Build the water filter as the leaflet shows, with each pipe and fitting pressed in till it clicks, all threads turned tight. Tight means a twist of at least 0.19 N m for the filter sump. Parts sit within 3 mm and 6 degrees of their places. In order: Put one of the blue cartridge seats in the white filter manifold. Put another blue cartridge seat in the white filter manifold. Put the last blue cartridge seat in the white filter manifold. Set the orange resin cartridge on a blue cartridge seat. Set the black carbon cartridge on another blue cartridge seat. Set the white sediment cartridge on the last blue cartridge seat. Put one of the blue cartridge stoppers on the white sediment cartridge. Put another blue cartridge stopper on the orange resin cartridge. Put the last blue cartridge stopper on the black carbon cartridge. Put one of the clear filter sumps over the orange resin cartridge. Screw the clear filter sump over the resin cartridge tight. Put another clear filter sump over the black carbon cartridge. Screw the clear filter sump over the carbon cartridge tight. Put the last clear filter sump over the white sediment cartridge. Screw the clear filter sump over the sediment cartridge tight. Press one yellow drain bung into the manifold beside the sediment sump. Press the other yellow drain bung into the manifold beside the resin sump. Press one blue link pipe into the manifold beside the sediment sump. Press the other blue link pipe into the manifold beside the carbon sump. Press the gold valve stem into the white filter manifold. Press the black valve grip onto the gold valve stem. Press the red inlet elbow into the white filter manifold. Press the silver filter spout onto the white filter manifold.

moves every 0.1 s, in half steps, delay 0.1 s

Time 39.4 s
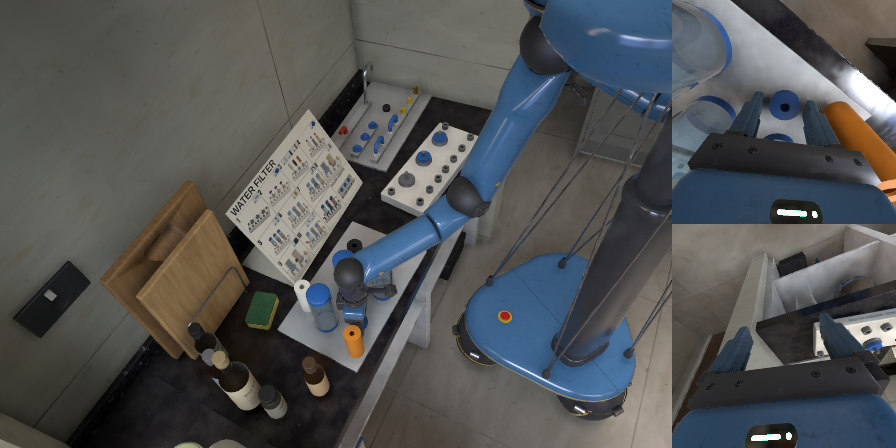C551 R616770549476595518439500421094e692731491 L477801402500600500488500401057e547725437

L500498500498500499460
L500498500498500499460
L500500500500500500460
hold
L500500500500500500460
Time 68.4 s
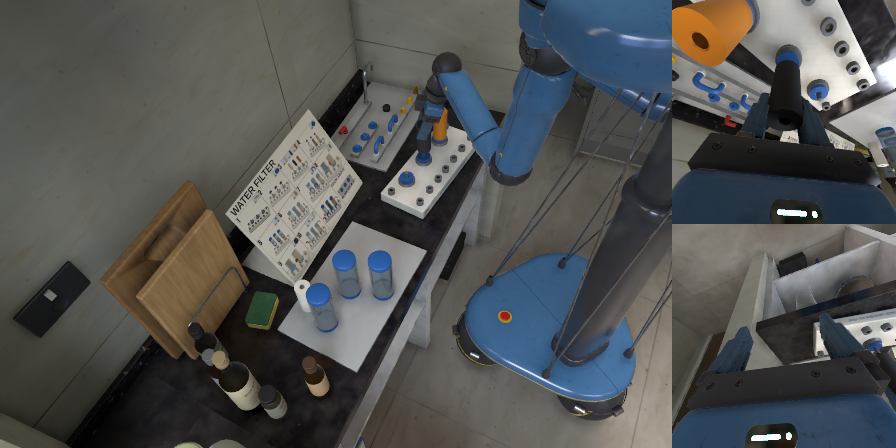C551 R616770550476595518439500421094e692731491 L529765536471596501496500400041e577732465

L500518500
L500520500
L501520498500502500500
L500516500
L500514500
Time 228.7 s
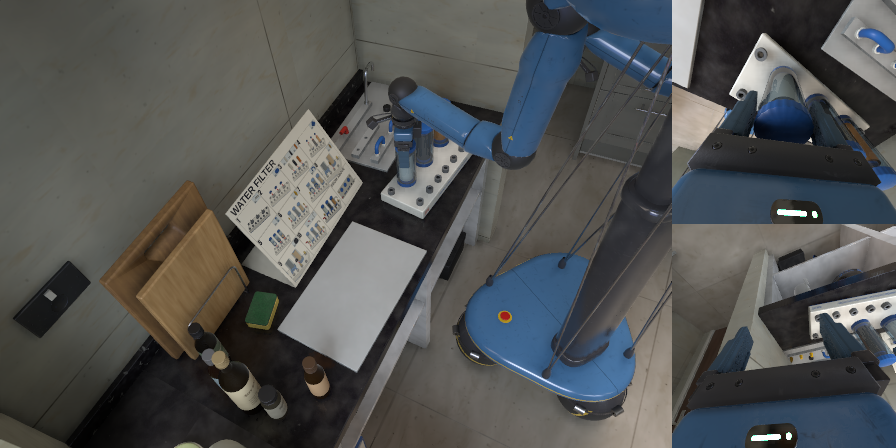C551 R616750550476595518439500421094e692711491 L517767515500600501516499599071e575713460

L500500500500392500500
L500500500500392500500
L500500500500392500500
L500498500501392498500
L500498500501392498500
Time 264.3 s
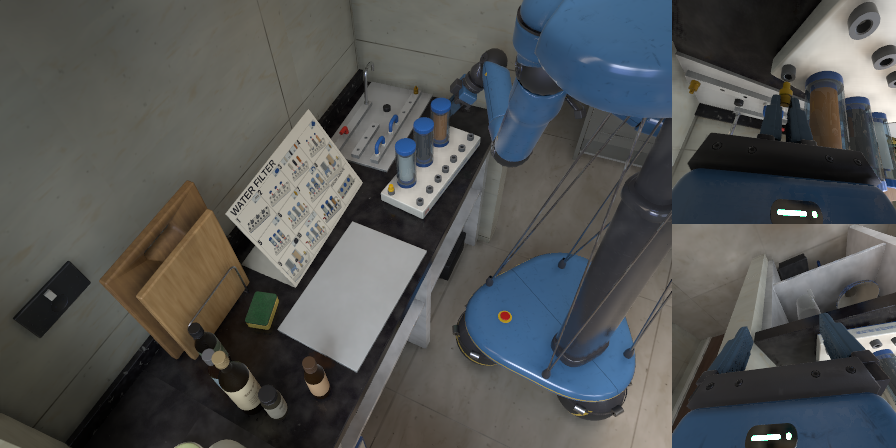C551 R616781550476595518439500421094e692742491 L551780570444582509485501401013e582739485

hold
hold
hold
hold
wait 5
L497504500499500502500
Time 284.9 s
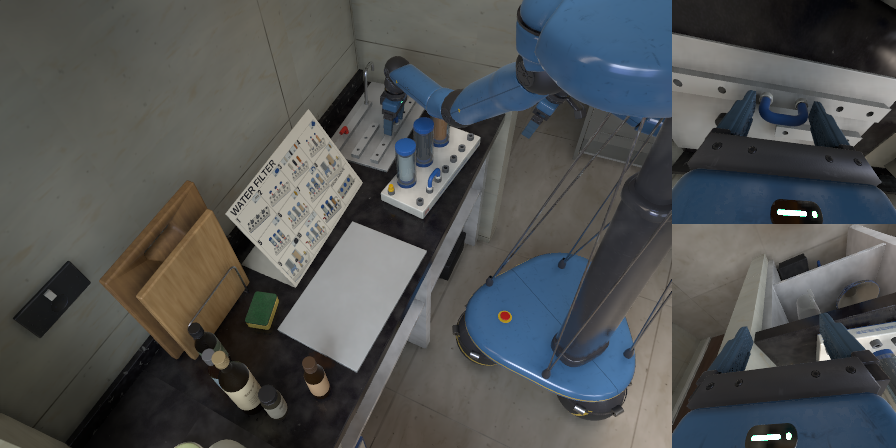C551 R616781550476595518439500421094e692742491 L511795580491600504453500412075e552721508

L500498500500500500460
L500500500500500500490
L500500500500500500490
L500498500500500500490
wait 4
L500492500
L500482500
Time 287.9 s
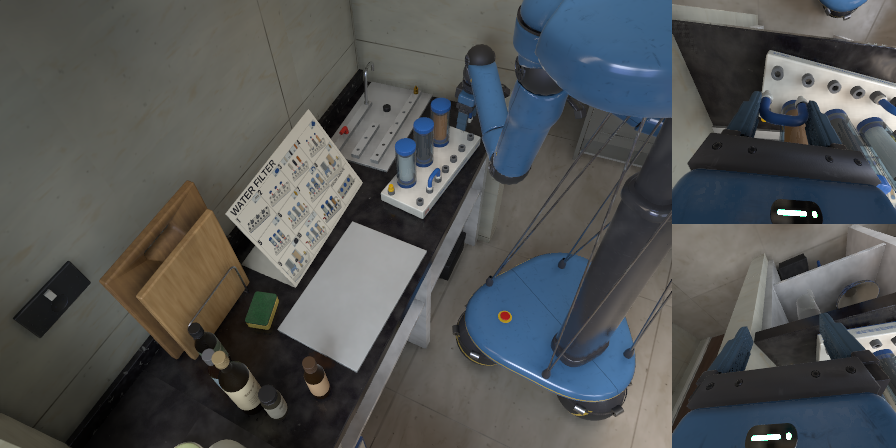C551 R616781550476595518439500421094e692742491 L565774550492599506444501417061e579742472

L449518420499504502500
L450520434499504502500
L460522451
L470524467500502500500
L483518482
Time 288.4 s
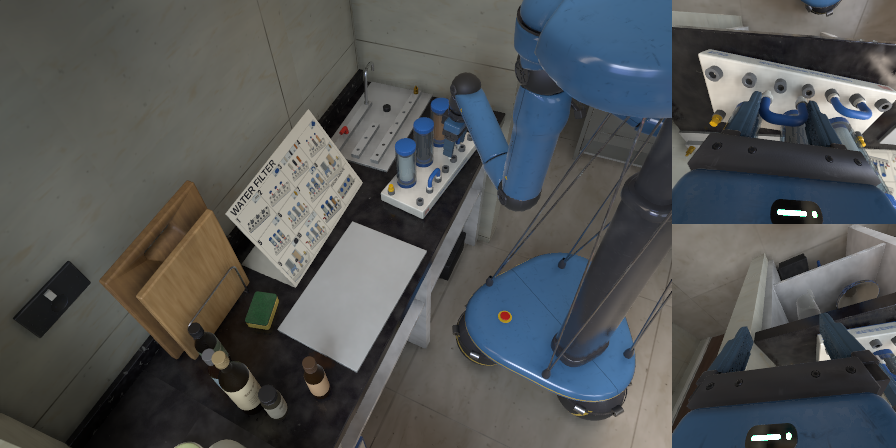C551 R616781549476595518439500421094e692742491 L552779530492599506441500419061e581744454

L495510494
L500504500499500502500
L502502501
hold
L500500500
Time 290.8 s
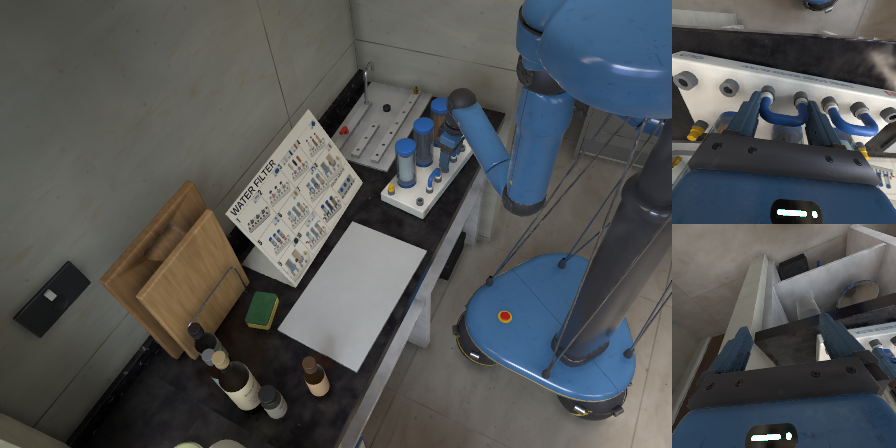C551 R617781549476595519439500421094e692742491 L550788528491599507441500420061e582744450

hold
L500514500
L500506500
L500500500
L500496500
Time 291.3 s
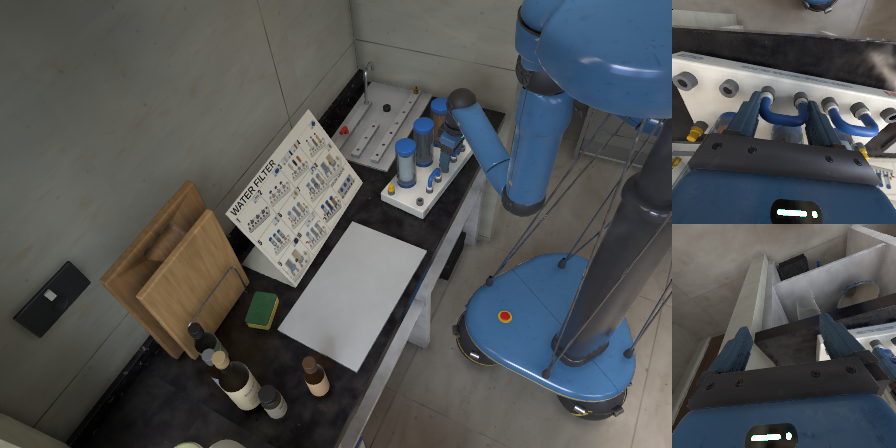C551 R616781549476595518439500421094e692742491 L550788528491599506441500420061e582744450

hold
hold
L500498500
L500502500500500500514
hold
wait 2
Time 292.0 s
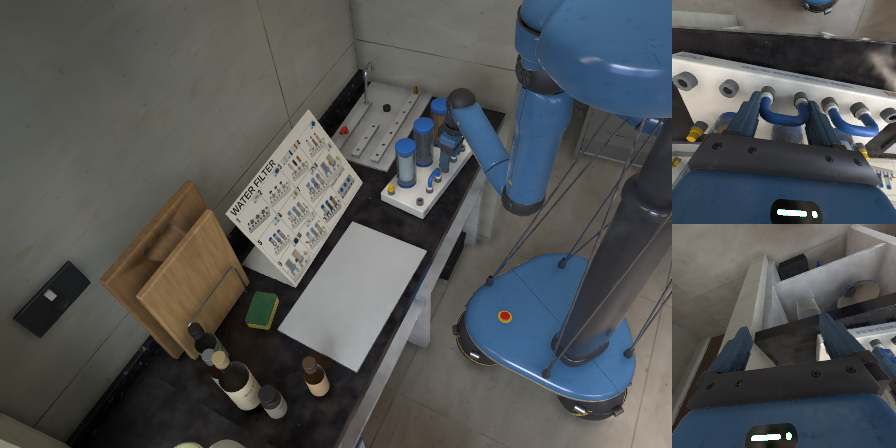C551 R616781550476595518439500421094e692742491 L550788528492599506441500420061e582744450

hold
hold
hold
hold
L500492500
L500482500
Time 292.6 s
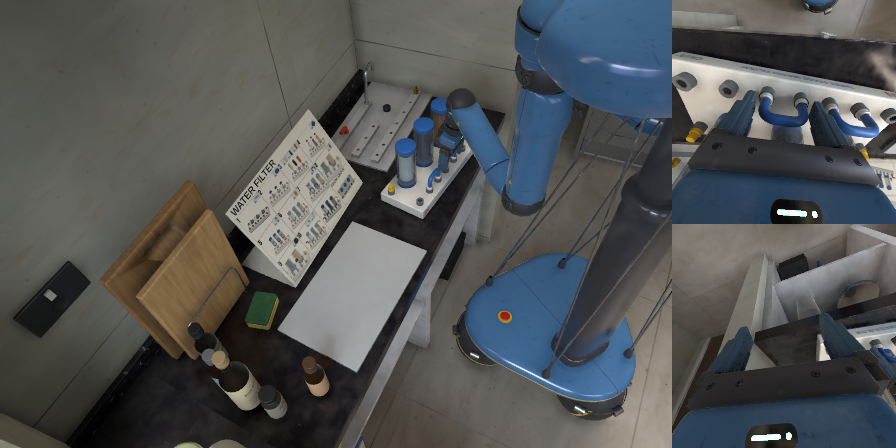C551 R616781550476595518439500421094e692742491 L550788527492599506441500420075e582744450

L500472500
L500466500
L500460500
L500456500
L493450499502502504500
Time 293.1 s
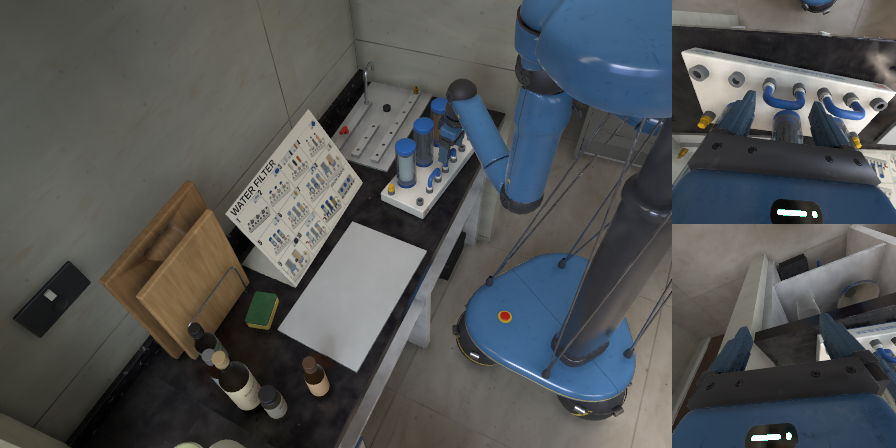C551 R616781550476595518439500421094e692742491 L550779527492599506441500420075e582744452

L484446501505504509500
L473436502512504517500
L461428505517506521460
L451422510517510521460
L445420518515510519460
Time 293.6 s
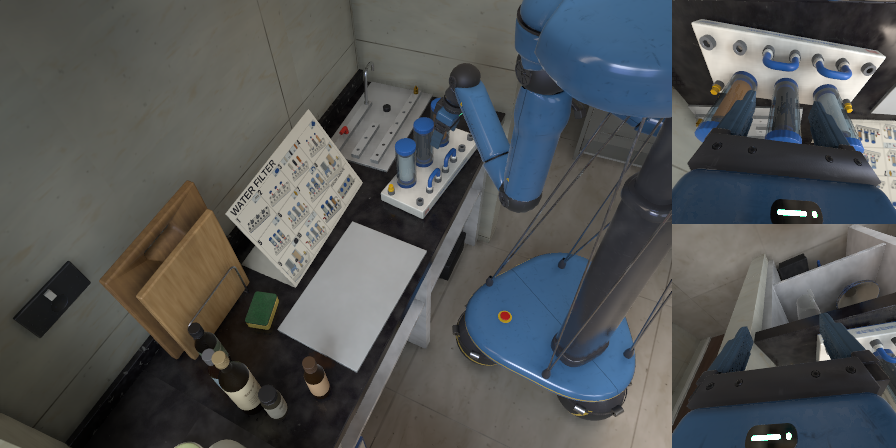C551 R616781550476595518439500421094e692742491 L544764528481597515438500422075e581744453

L435430528512510517500
L428448538509510512460
L428480548502510501500
L433512554493510492500
L442542549485510486500
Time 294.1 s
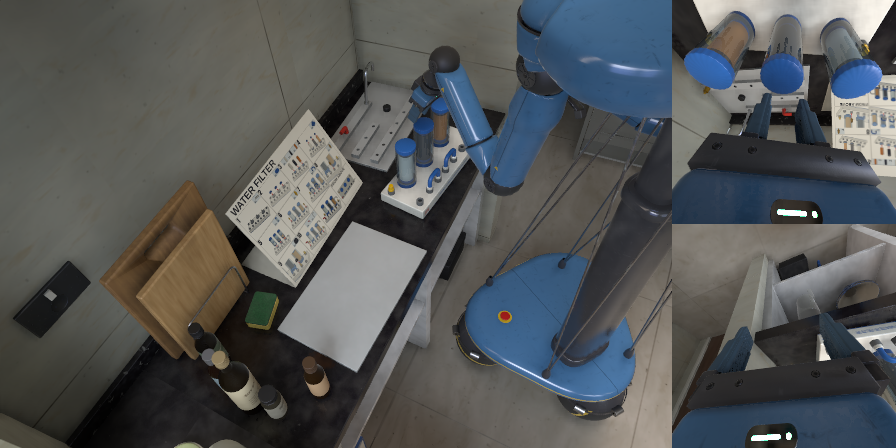C551 R616781550476595518439500421094e692742491 L525749538474593526429500429032e574743466

L451562538481512482500
L458570525478512480500
L462570516476510479500
L467564513478506480500
L470554512481506485500
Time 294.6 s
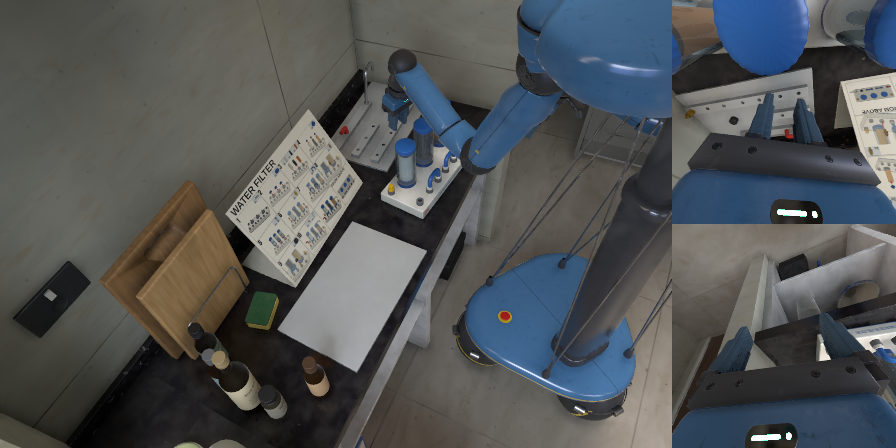C551 R616781550476595518439500421094e692742491 L512766547493599508423500437030e561738481

L477542510487504490500
L484532508494502495500
L492518504
L497504500
hold
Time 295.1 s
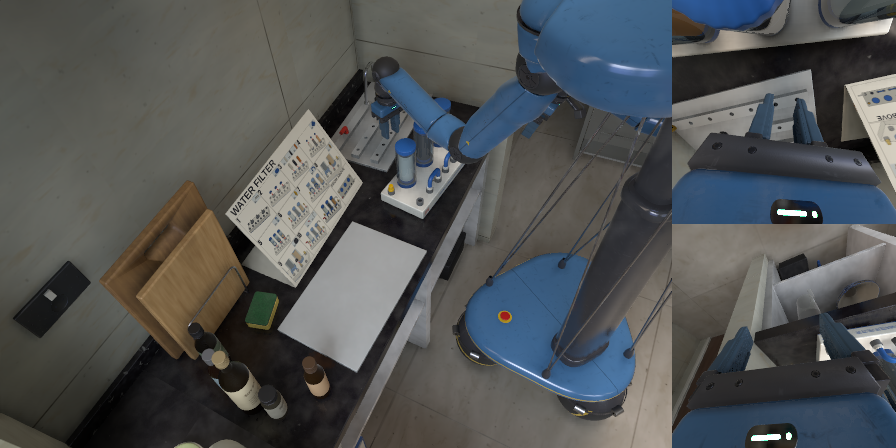C551 R616781550476595518439500421094e692742491 L507775549500600500421500439030e555734488

hold
hold
B504494500
B512482500
B520470500
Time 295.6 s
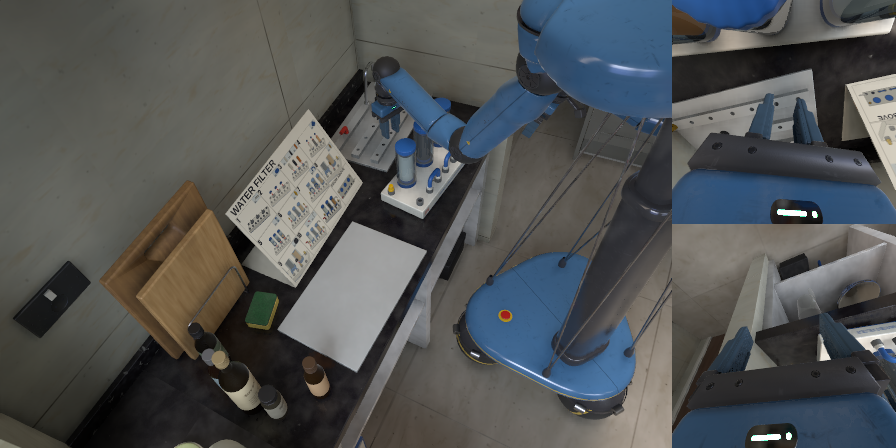C551 R617781550477595519439500421094e692742492 L507775549500600500421500439030e556734488

B526461499
B531455499
B533452499
B531454499
B526460500
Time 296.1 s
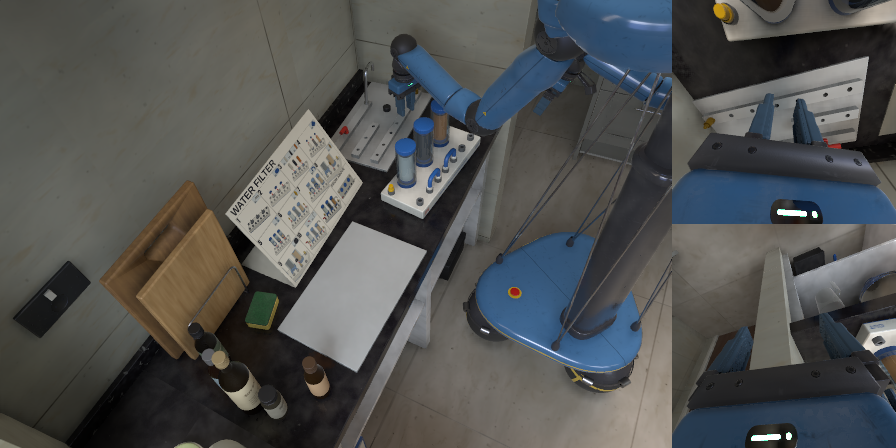C551 R632781576476595518438500421094e705742514 L523775576500600500421500439030e568734511

B521468500
B514479500
B507491500
hold
hold
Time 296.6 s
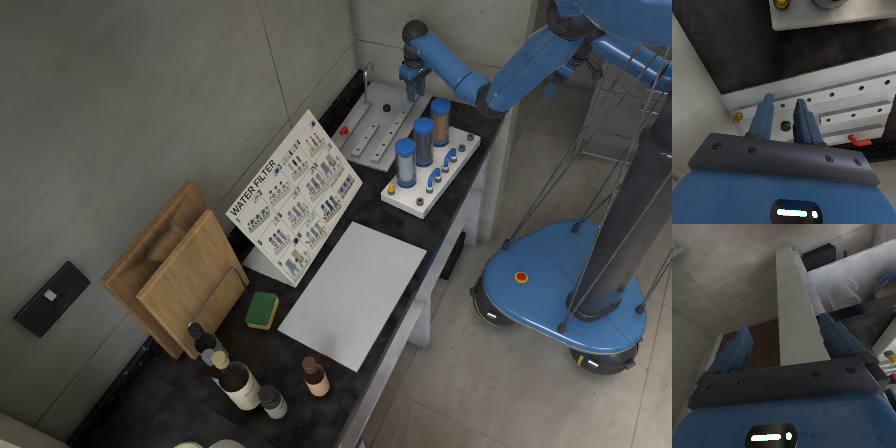C551 R639781589476595518438500421094e714742530 L530775589500600499421499439030e577734527

hold
hold
hold
hold
hold
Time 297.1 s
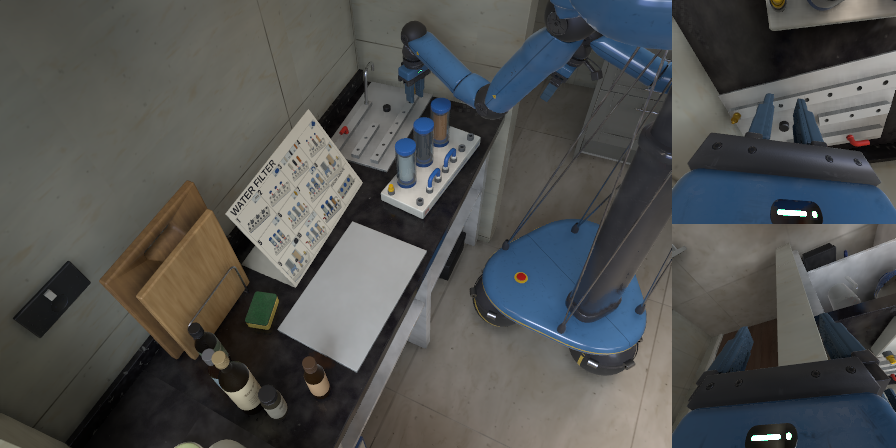C551 R639781589477595518438500421094e714742530 L530775588500600500421500439030e577734527

hold
L499502514503510502500
L503506532506520505500
L505506539508526506500
L503504538509530505500
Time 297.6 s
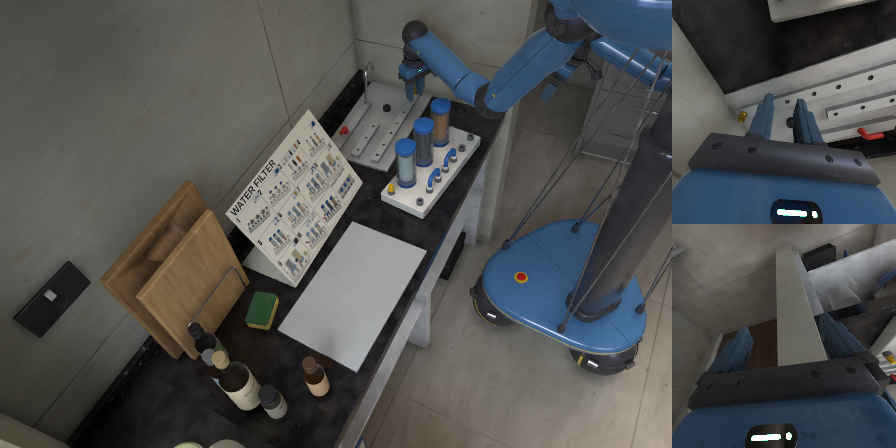C551 R639781588477595519438500421094e714742530 L530776593498600503415500447030e577734528

L502504537509532505500
L501504534512532504500
L501504531512532504500
L502506530510532503500
L504506534510532503500
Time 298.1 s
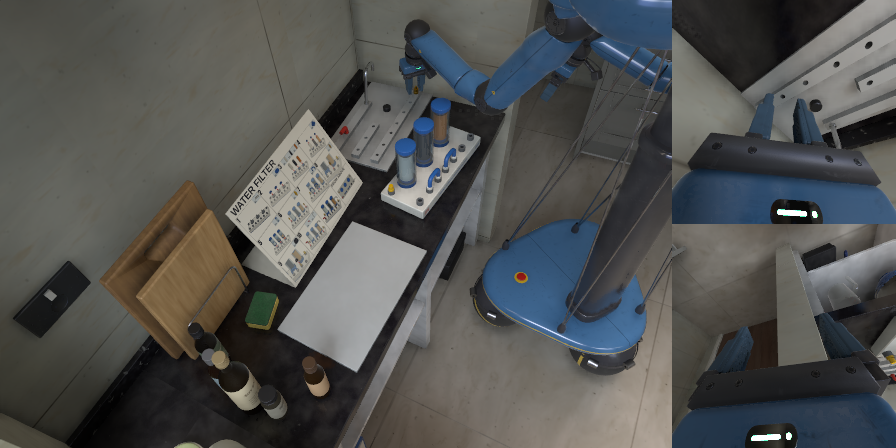C551 R639781589477595518438500421094e714742530 L531777602497599513403500475030e578733530

L504504534512532501500
L505504532512532501500
L504504531512532501500
L504504531513532500500
L504504531511532499500
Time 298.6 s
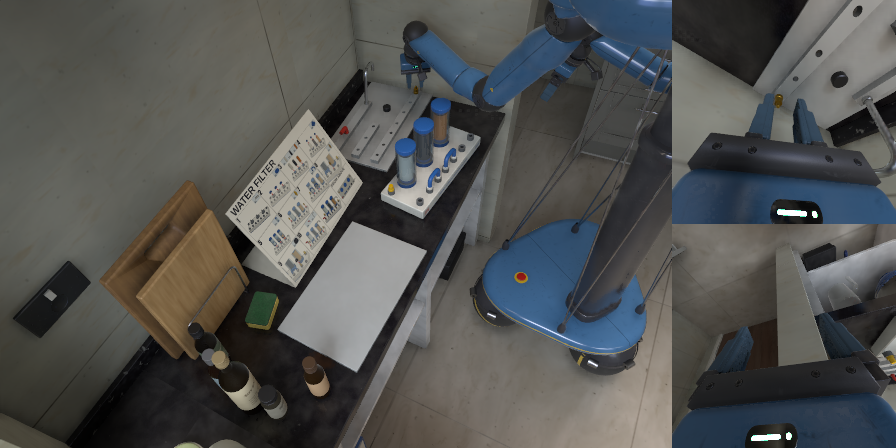C551 R639781589477595518438500421094e714742530 L532779612501597524400500506030e577731532

L504506531511532499500
L505506532512532497500
L507508531511532496500
L505510529511532496500
L506516525510528497500
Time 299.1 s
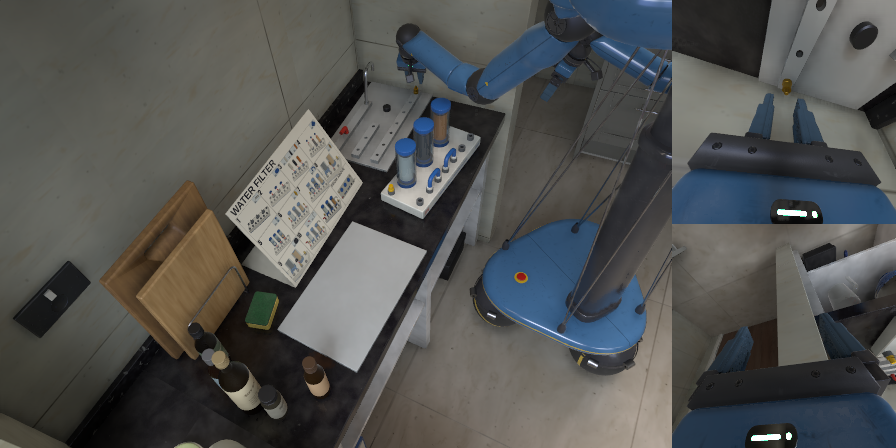C551 R639781589477595518438500421094e714742530 L533781620513594532407500536030e573728536

L504520521507522498500
L503516512504512498500
L502506504503504500500
hold
hold
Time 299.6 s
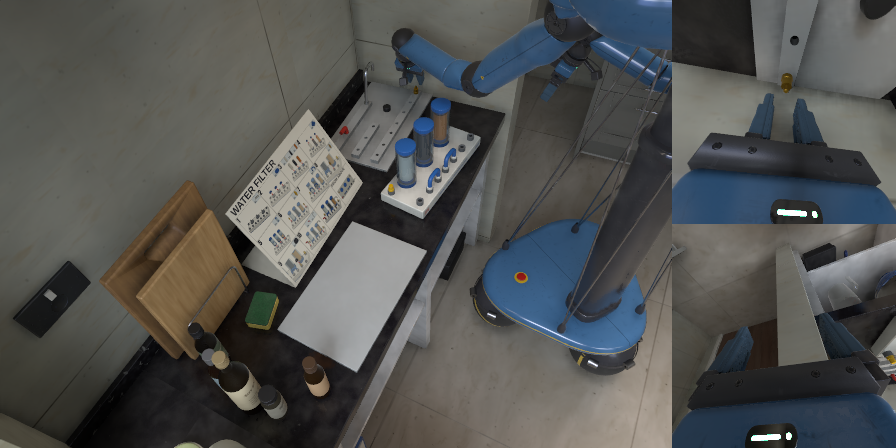C551 R639781589477595518438500421094e714742530 L534785624519592534413500549030e570724539

hold
hold
hold
L500500500
L502500501
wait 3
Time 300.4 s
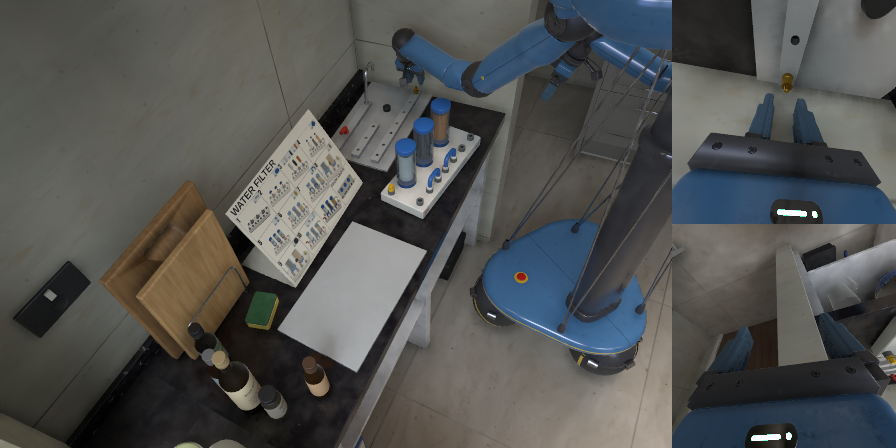C551 R639781589477595518438500421094e714742530 L534785624519592534413500549030e570725539

L500508503
L500520503
L502528501
L500532500
L500530500500500500500
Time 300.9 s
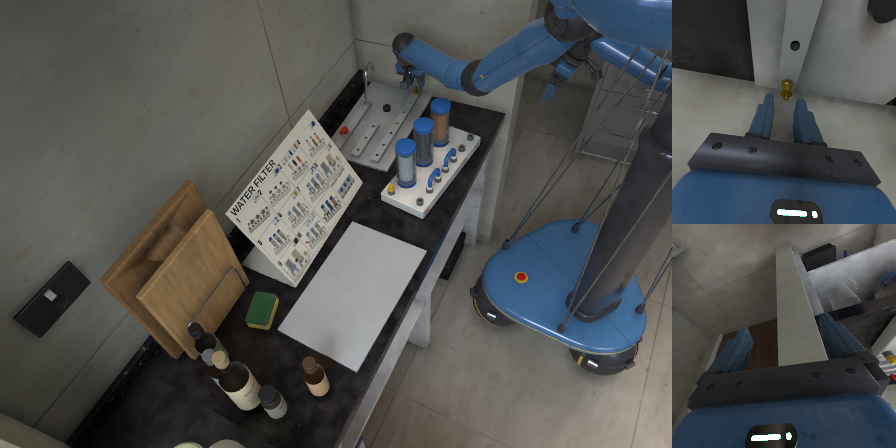C551 R639781589477595518438500421094e714742530 L535790624519592534413500549030e570724540

L500522500
L500510500
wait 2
L500500500500500500470
hold
L500500500
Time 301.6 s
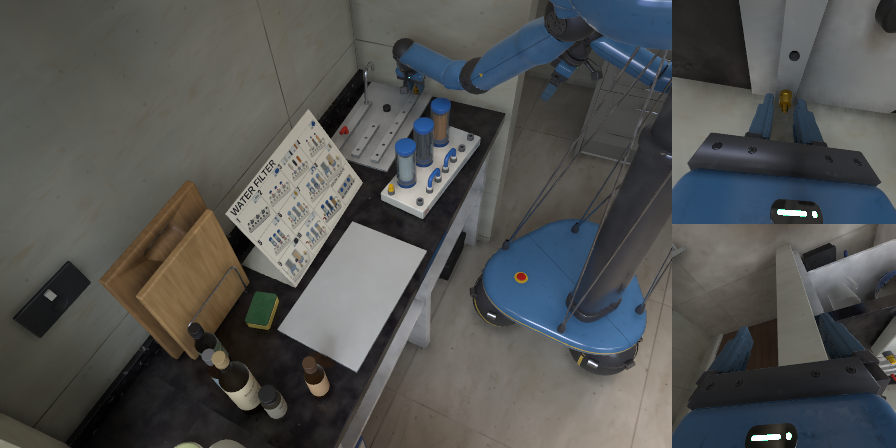C551 R639781589477595518438500421094e714742530 L534794625519592534413500549030e569723541

hold
hold
hold
hold
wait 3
L501490498
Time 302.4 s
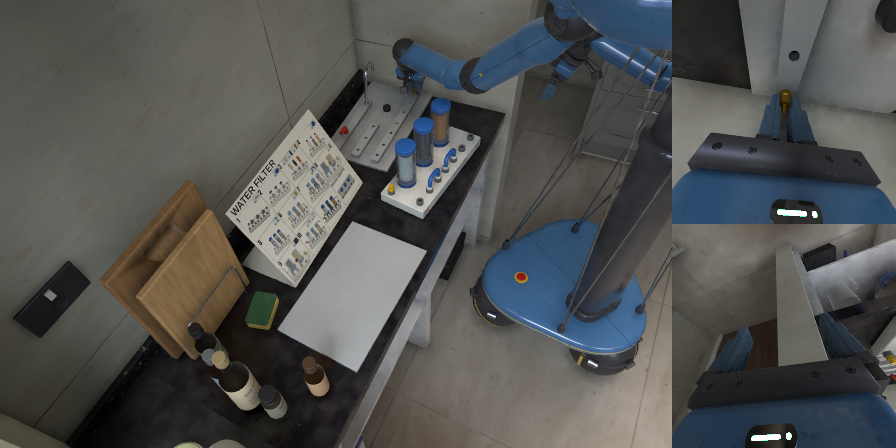C551 R639781589477595518438500421094e714742530 L534794625519592534413500549015e569723541

L500482500
L500474500
L501470498500498500500
L510472487500492500500
L520476475498484499500
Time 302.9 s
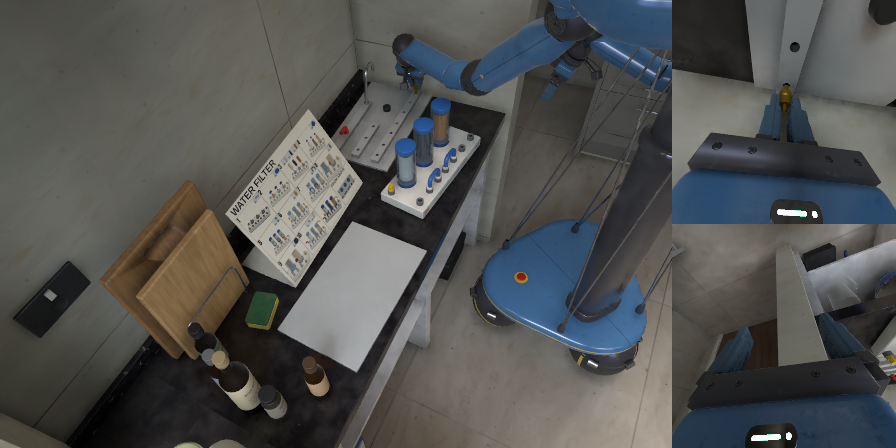C551 R639781589477595518438500421094e714742530 L535789624519592534413500548015e570724540

L531484463498474499500
L542488456500466500500
L546492450500464500500
L546492450500464500500
L545492452500464500500
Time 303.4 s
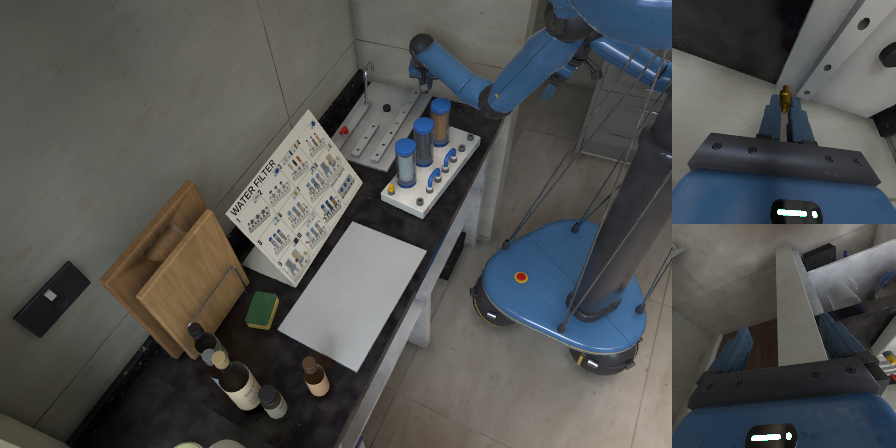C551 R639781589477595518438500421094e714742530 L543785614509592537403500525015e582736525

L542494449498464499500
L542494446498464499500
L540492442500464500500
L537492440500464500500
L535494436500464500500
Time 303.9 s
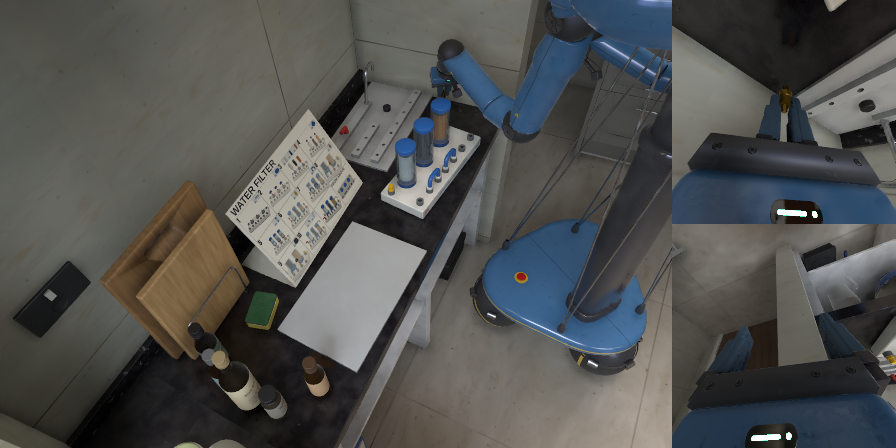C551 R639781589477595518438500421094e714742530 L555782599496592538401500490015e595743508

L532494436500464500500
L529492434500464500500
L524492430500464500500
L522494426500464500500
L516494427500464500500
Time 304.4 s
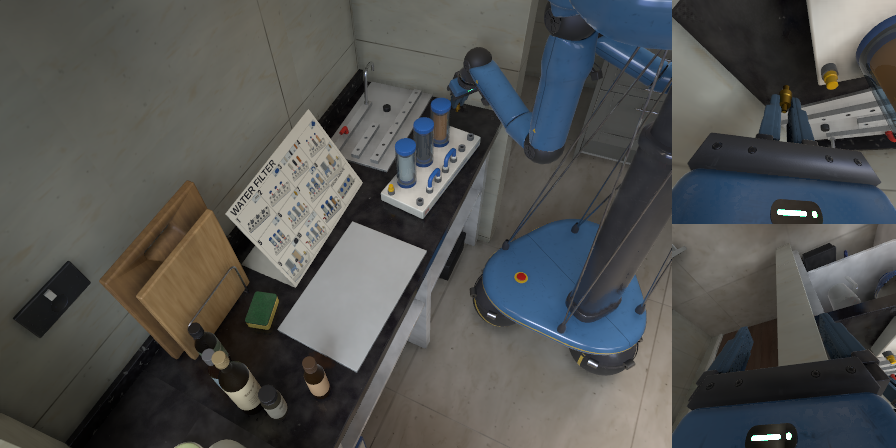C551 R639781589477595518438500421094e714742530 L563780581483592535410500456015e605744489

L510494425500462500500
L501494420500462500500
L494494417500464500500
L487496416498466499500
L483500421498466499500
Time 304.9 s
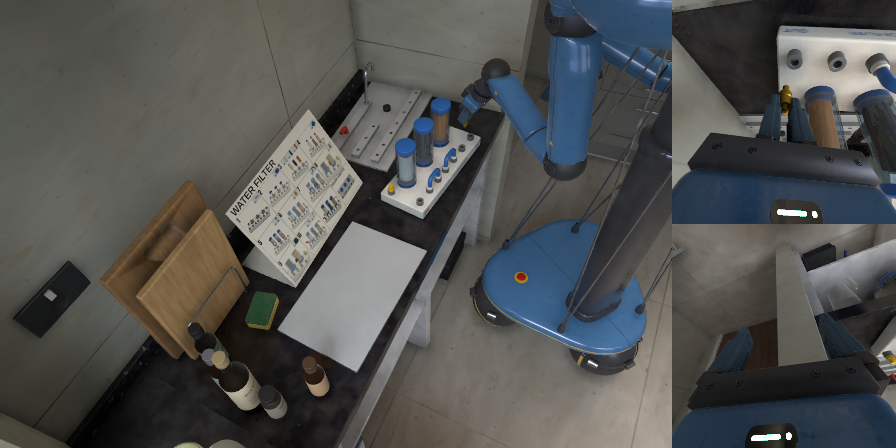C551 R639781589477595518438500421094e714742530 L565779559472592527431500428015e613741471

L483506437500472500500
L486512453499480502500
L491512475499490502500
L498508493
L500504500
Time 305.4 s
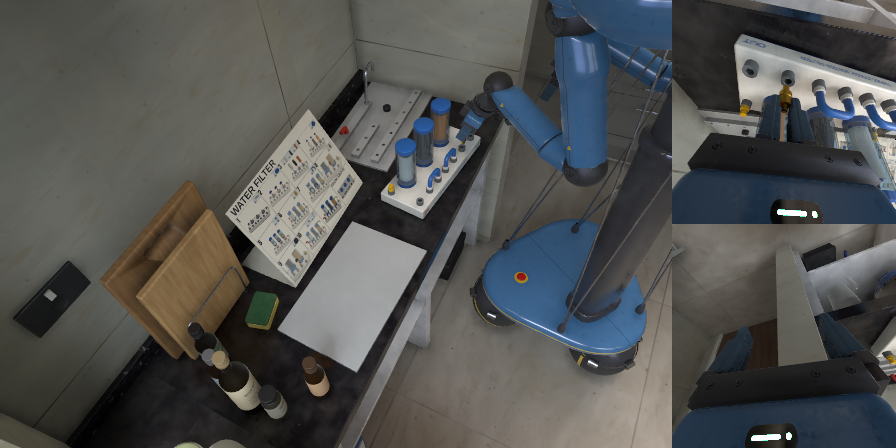C551 R639781589476595518438500421094e714742530 L561780544467592520448500414015e620737464

L500502500
hold
L500500500
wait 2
L499504502
L496510502
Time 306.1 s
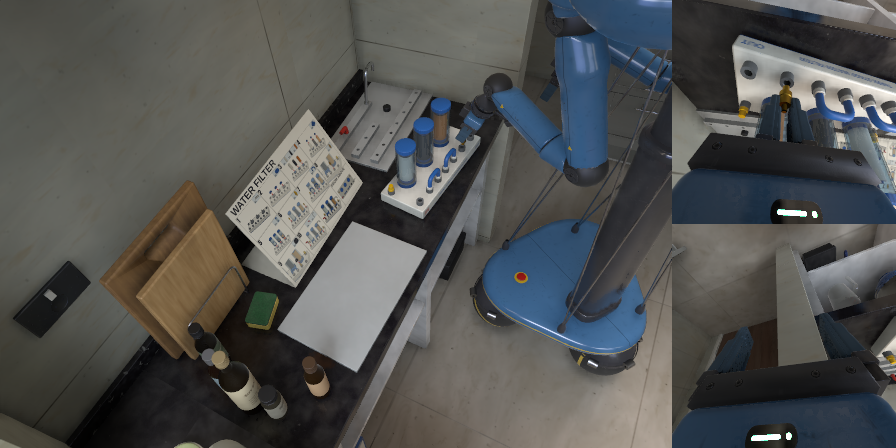C551 R639781589477595518438500421094e714742530 L561781544467592520448500414015e620737464

L497516500
L500516500
L500510500
hold
hold
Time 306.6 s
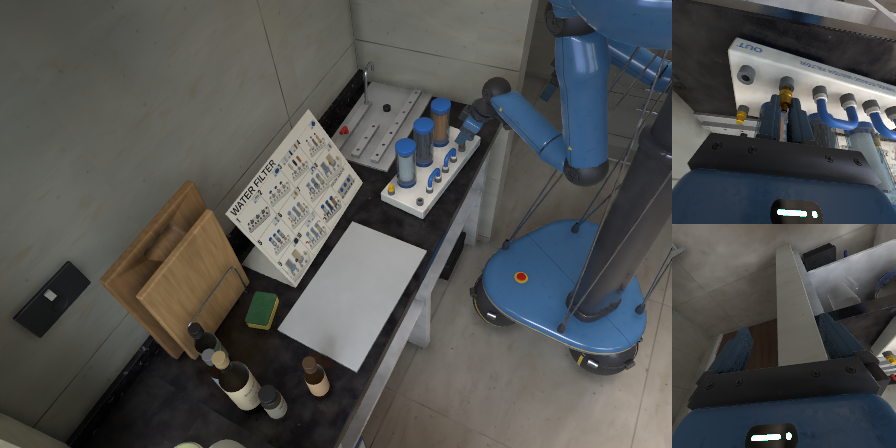C551 R639781589477595518438500421094e714742530 L560785544467592520448500414015e621737464

L500508500
L500516500
L500520500
L500518500
L500522500
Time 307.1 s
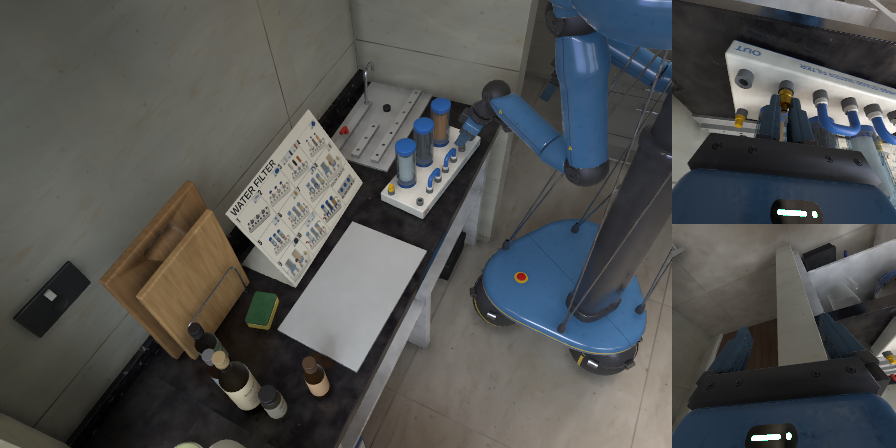C551 R639781589476595518438500421094e714742530 L560787544466592520448500414015e621737464

L500526500
L500526500
L500526500
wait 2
L500514500
L500506500
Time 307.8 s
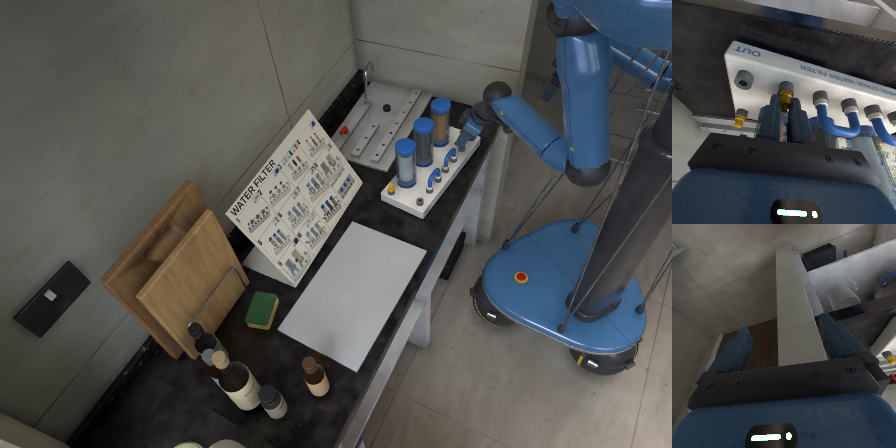C551 R639781588476595519438500421094e714742530 L560787544465591521449500414015e621737463

L500500500
L500496500
hold
hold
L500498500
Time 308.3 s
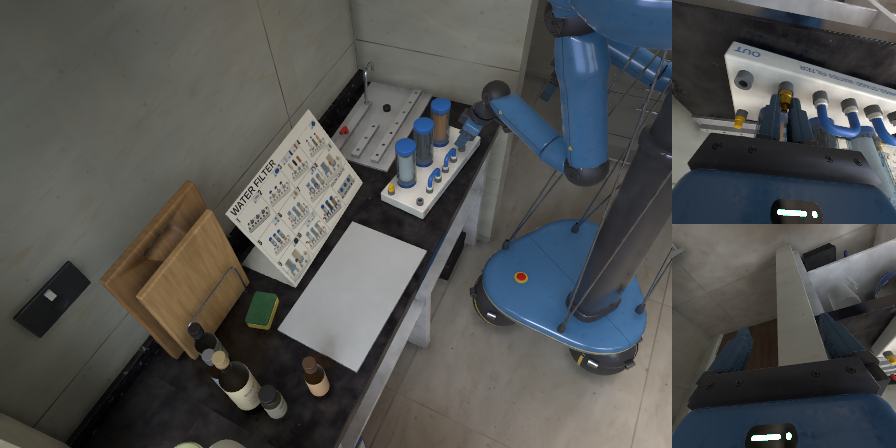C551 R639781589477595518438500421094e714742530 L560787544467592520448500414015e621737464

L500502500500498500513
hold
L500502500500500500500
hold
hold
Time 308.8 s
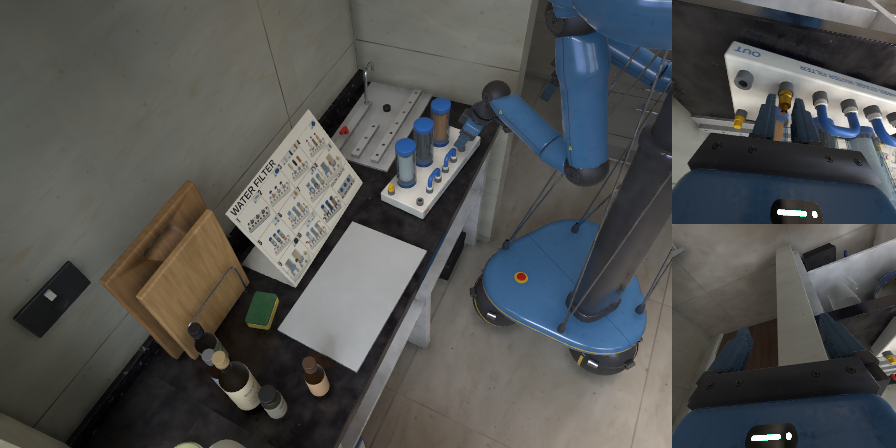C551 R639781589476595518438500421094e714742530 L560787544466592520449500414028e621737464

hold
L502488501
L500476500
L500468500
L500464503
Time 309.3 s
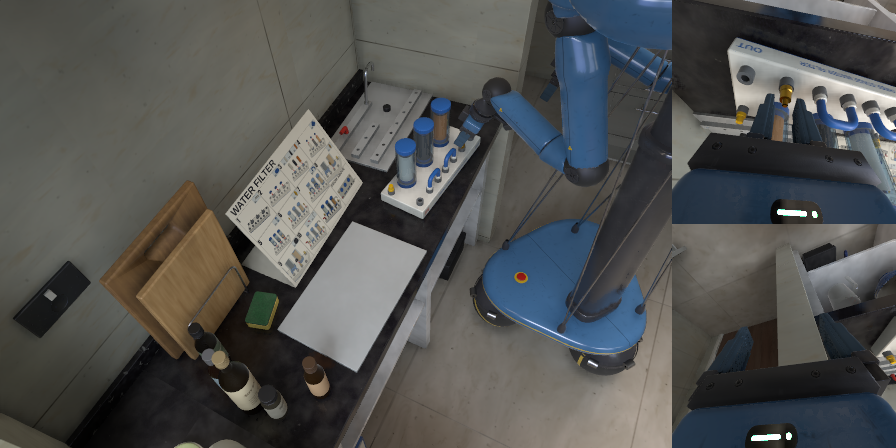C551 R639781589477595518438500421094e714742530 L560784544466592520449500414028e621737464

L508464516
L517468533500502497500
L521480557496502495500
L519490580496502495515
L508498595496504495500
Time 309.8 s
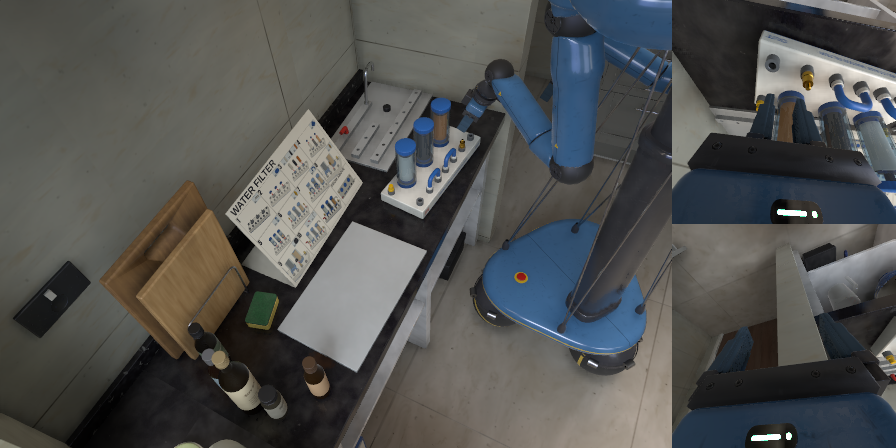C551 R639781588477595519438500421094e714742530 L564776554469593519448500415028e614740469

L490506601496506495500
L468512597498506493500
L449514589498506493500
L430514577496506495500
L420516567496506495500
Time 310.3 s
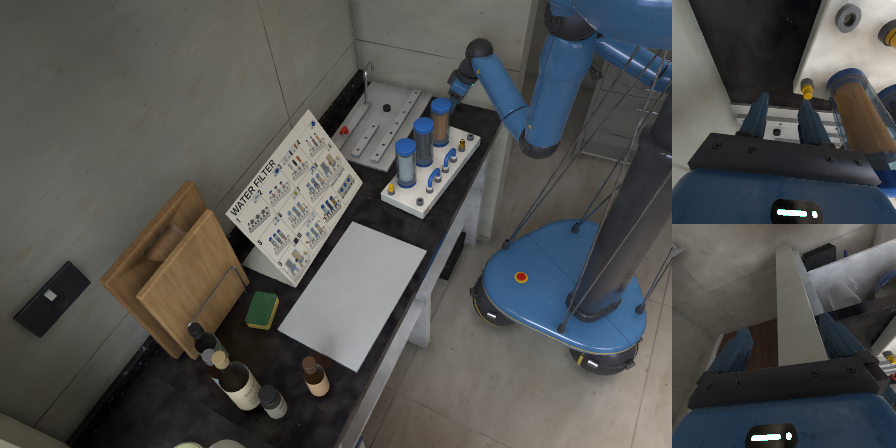C551 R639781589477595518438500421094e714742530 L557779580475595517444500417043e602744496

L413518559496506495500
L410518554498506496500
L410520551498506496500
L408520550498506496500
L406520549498506496500
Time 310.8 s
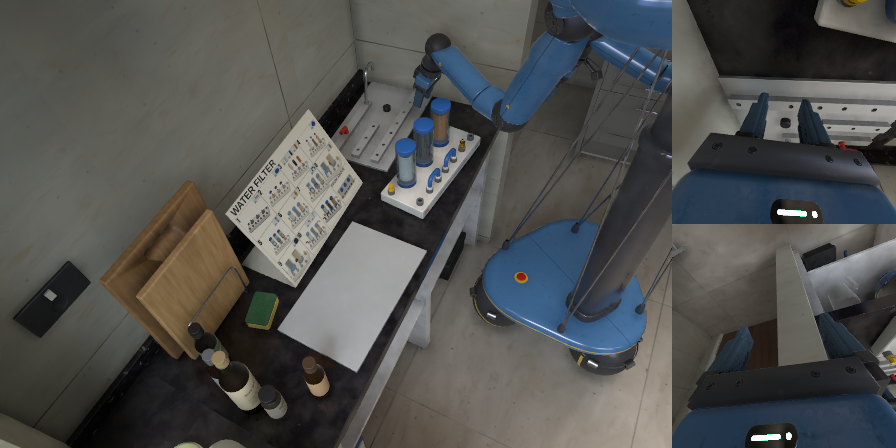C551 R639781589477595518438500421094e714742530 L533784596480597515439500421043e588739518

L407522544497504498500
L414522542497504498500
L425520538500504497500
L441522527500504497500
L458524518
